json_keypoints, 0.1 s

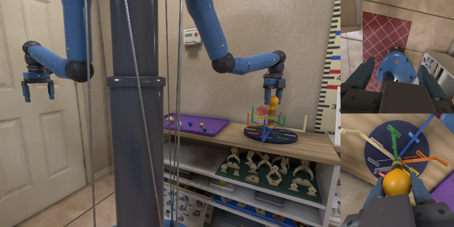R 180 -710 184, 0 0 -100, -7 100 0, 55. L 279 450 225, 2 3 -100, 76 -65 0, 94. Base. Camera -702 -29 339, 97 -15 -21, -15 -99 -1
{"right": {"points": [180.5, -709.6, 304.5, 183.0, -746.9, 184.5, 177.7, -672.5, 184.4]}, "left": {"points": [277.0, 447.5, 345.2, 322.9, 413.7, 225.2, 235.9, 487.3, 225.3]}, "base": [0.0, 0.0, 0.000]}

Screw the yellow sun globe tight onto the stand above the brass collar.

{"right": {"points": [179.8, -711.6, 304.2, 165.0, -742.7, 184.3, 193.9, -680.4, 184.2]}, "left": {"points": [276.8, 447.1, 345.4, 322.7, 413.5, 225.4, 235.7, 487.1, 225.6]}, "base": [-0.1, 0.0, 0.000]}
